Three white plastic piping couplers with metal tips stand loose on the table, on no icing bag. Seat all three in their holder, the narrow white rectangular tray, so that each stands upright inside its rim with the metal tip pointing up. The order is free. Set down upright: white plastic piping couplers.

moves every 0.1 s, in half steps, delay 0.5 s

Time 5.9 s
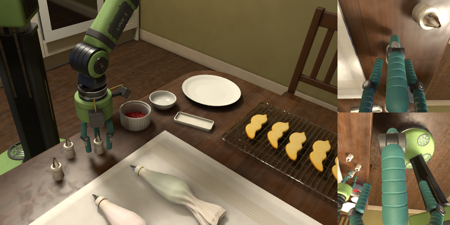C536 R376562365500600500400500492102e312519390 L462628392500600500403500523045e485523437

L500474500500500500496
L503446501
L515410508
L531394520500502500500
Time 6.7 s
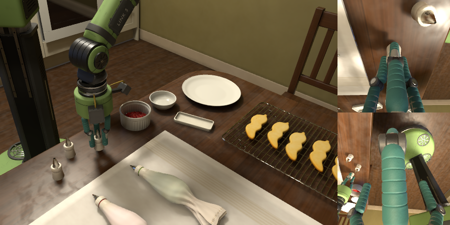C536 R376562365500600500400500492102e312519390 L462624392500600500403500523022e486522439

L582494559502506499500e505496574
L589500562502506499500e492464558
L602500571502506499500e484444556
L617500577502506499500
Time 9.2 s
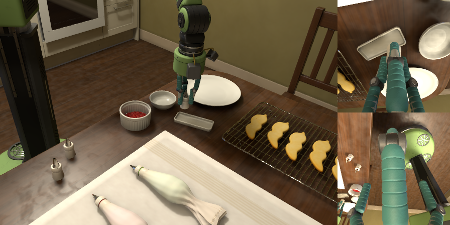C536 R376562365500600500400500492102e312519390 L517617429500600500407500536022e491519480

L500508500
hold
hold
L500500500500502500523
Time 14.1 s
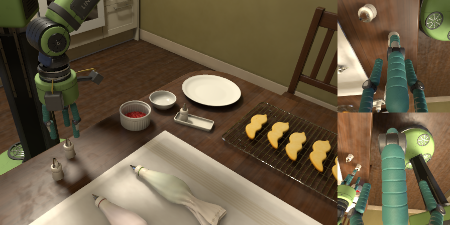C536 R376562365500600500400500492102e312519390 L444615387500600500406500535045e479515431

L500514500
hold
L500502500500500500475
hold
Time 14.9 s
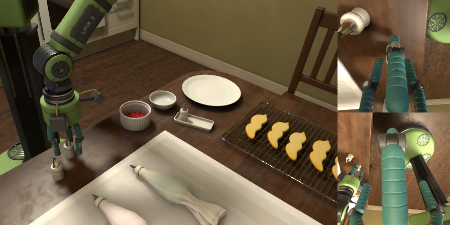C536 R376562365500600500400500492102e312519390 L444629387500600500406500535045e477522425

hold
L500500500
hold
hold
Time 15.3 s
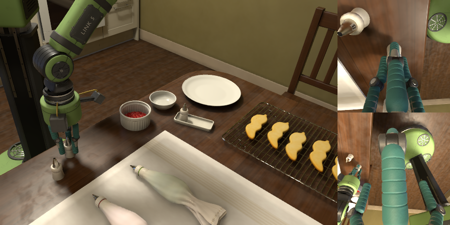C536 R376562365500600500400500492102e312519390 L444629387500600500406500535023e476522425

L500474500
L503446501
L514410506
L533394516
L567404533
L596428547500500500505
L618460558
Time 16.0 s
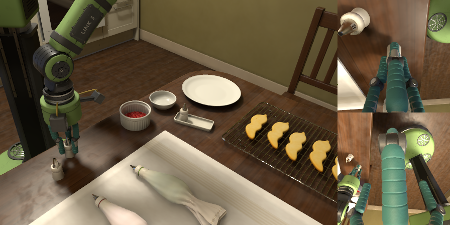C536 R376562365500600500400500492102e312519390 L444628387500600500406500535022e477521425

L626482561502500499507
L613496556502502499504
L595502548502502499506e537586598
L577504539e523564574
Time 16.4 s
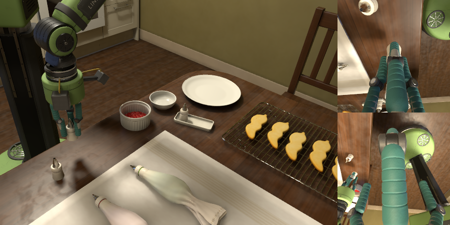C536 R376562365500600500400500492102e312519390 L449613389500600499406500535023e482515436

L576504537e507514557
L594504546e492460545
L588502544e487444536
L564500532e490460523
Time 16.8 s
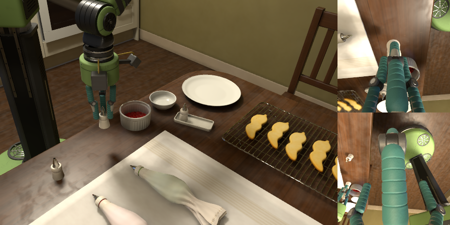C536 R376562365500600500400500492102e312519390 L468608398499600499406500535024e492522458

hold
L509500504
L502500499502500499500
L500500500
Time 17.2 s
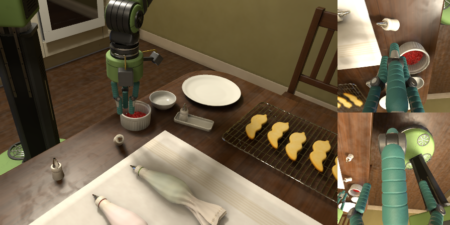C536 R376562365500600500400500492102e312519390 L480608404499600499407500536020e494528469

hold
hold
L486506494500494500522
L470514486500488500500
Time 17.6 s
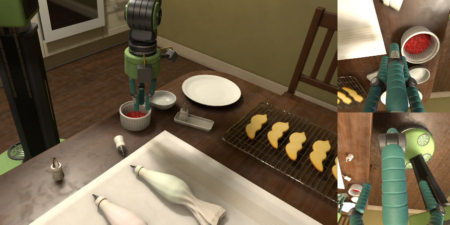C536 R376562365500600500400500492102e312519390 L488608408500600499407500536020e493522472

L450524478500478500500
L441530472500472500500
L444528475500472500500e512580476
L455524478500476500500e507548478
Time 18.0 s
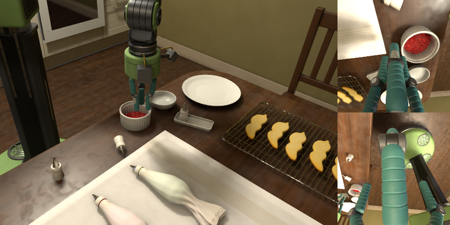C536 R376562365500600500400500492102e312519390 L488608408500600500407500536020e493523472

L474514489500484500500
hold
hold
hold
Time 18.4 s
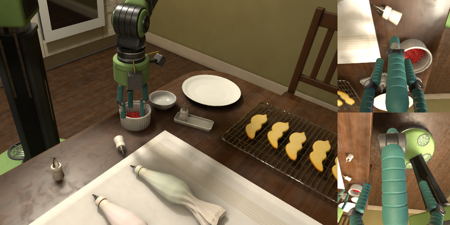C536 R376562365500600500400500492102e312519390 L481612405500600500403500525042e495529470

hold
L494518492
L487536484
L485556481
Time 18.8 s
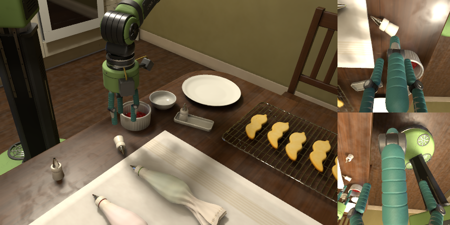C536 R376562365500600500400500492102e312519390 L476614403500600500401500517042e495535467

L485566481
L491566487
L495562494
L497550499
L500536500
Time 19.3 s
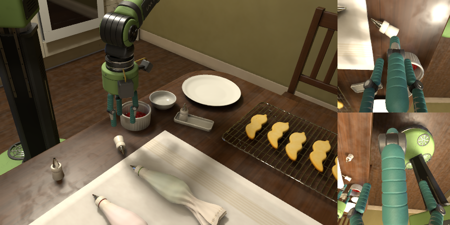C536 R376562365500600500400500492102e312519390 L476616402500600500401500517042e495534464

L500522500
L500510500
hold
L500500500500500500479
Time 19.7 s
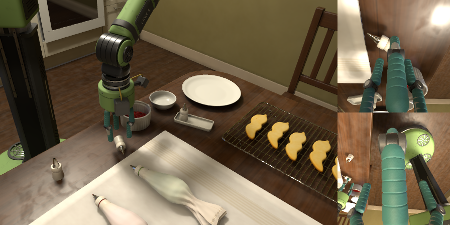C536 R376562365500600500400500492102e312519390 L474626400500600501401500517042e493530454

hold
hold
hold
hold
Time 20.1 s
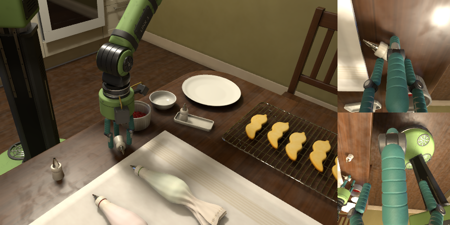C536 R376562365500600500400500492102e312519390 L474631400500600500401500517042e492531451

L500500500500500500491
hold
hold
L500492500
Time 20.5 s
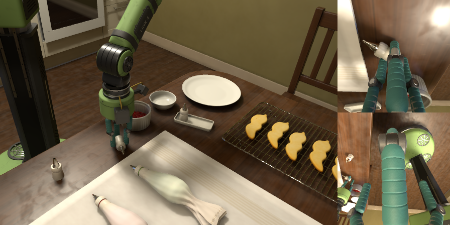C536 R376562365500600500400500492102e312519390 L474631400500600500401500517026e492531451

L500484500500498500500
L500472500500484500500
L501464502500470500500
L500452500500456500500
L500444500500452500500
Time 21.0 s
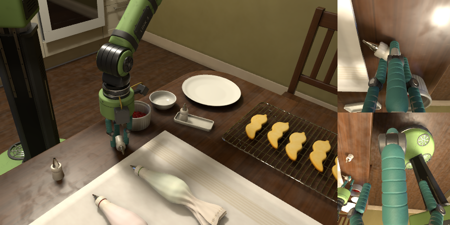C536 R376562365500600500400500492102e312519390 L474631400500600500401500517026e492531451

L498438501500448500500
L497438499500448500500
L487442496502448499500
L475450491502450499500
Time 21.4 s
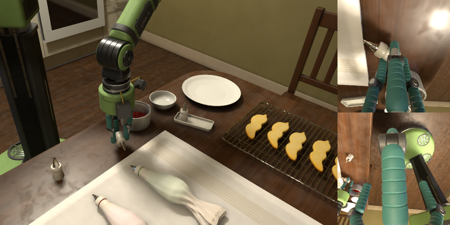C536 R376562365500600500400500492102e312519390 L474627400500600500400500508026e493530454

L459464483502450499500
L448480478500450500500
L442492476500448500500
L440498475498448501500
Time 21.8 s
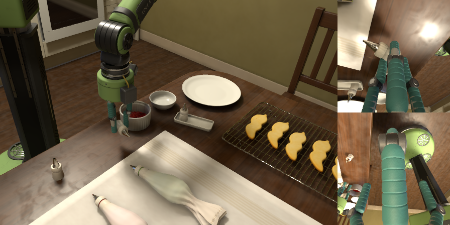C536 R376562365500600500400500492102e312519390 L474617400500600499402500479026e494530459

L439500473498448501500
L439500473498448501500
L439500473500448500500
L439500473501448502500
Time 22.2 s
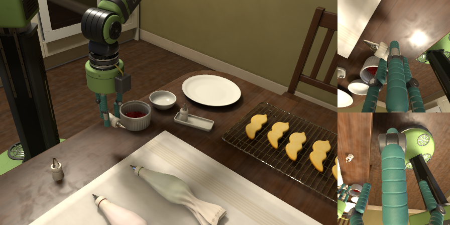C536 R376562365500600500400500492102e312519390 L467611397500600500412501453026e492525456

L441506474501448502500
L447514476498448501500
L459528481498448501500
L471540488498450501500
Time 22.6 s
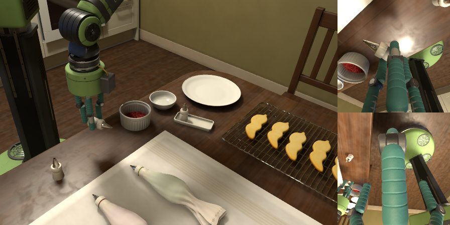C536 R376562365500600500400500492102e312519390 L458611393501600500429500430026e488519446

L486546494500450500500
L495548498500448500500
L500546500500448500500
L500544500500448500500
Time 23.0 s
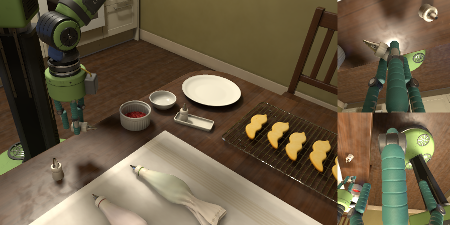C536 R376562365500600500400500492102e312519390 L449613389500600500451500413026e482515437

L500538500500448500500
L500536500500448500500
L500530500498448501500
L500528500498452501500
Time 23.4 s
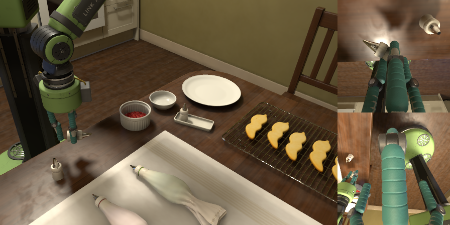C536 R376562365500600500400500492102e312519390 L446620387500600500478500403026e478516430

L500522500498466501500
L501520502500480500500
L500514500
L500510500500498500514
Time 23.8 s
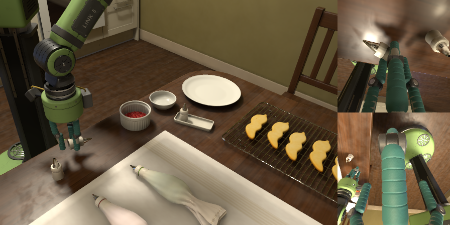C536 R376562365500600500400500492102e312519390 L446626387500600501507501400026e476519426

L500506500
hold
hold
hold
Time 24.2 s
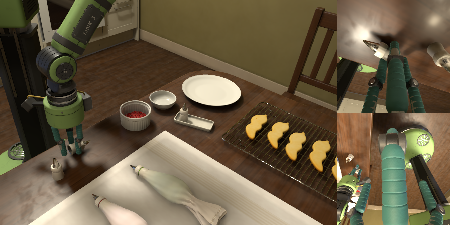C536 R376562365500600500400500492102e312519390 L446630387500600500525500403026e475520424

hold
L500492500
L500484500
L500470500
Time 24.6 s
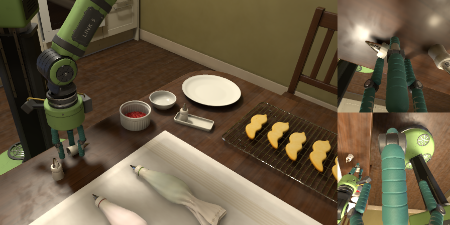C536 R376562365500600500400500492102e312519390 L446631387500600500525500403040e475521423

L500462500498500501500
L500450500491500509500
L500442500481500519500
L505438504474500527500e577510618
L510440511469500532500e584534641
L519454519469500532500e582562653
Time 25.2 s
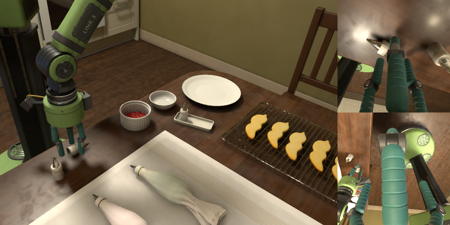C536 R376562365500600500400500492102e312519390 L446628387500600500525500403040e475520424

L529466525471500531500
L517484527476504528500e550590639
L509496527479504524500e519528589
L514500522483502520500e497464547
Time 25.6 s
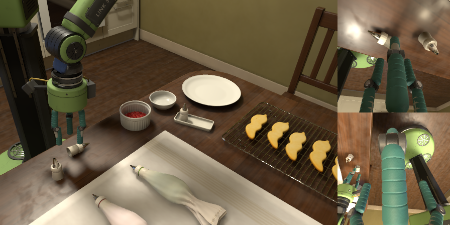C536 R376562365500600500400500492102e312519390 L446619388490599490526493404040e482518435

L524498521483498515500
L532498522483496515500
L532506526480498522500
L530514527475498526500
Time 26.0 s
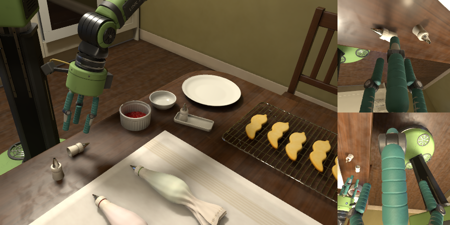C536 R376562365500600500400500492102e312519390 L450613392474593475527482406040e494530461

L524524521471498531500
L516528514467498533500
L508526507467500533500
L503520501470500529500
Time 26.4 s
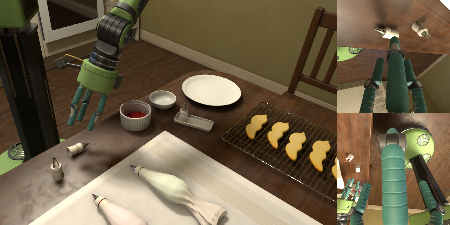C536 R376562365500600500400500492102e312519390 L453613395465587466529476408040e494525468

L499512498478500518500
L499506498487500509500
hold
hold
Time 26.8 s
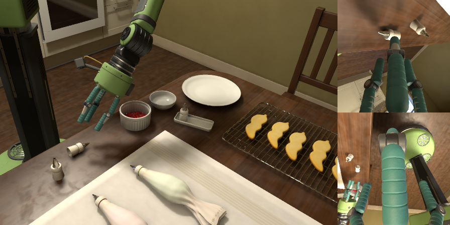C536 R376562365500600500400500492102e312519390 L457616398451573453535467412040e494529478

hold
L492518493
L485534485
L475548474
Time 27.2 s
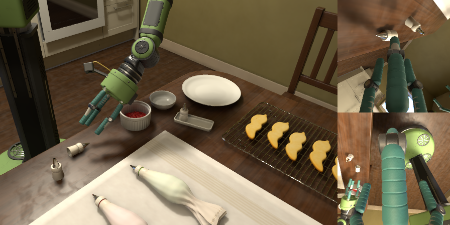C536 R376562365500600500400500492102e312519390 L457618398444562445539460417040e495536482

L471550470
L470544468
L473536474
L482522482
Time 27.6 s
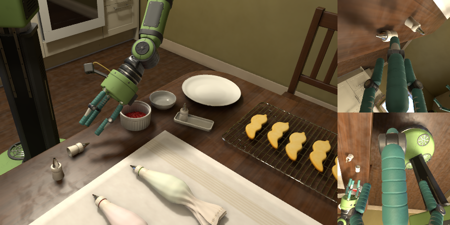C536 R376562365500600500400500492102e312519390 L456619398444562444539460417040e495537482

hold
L496504497
hold
hold
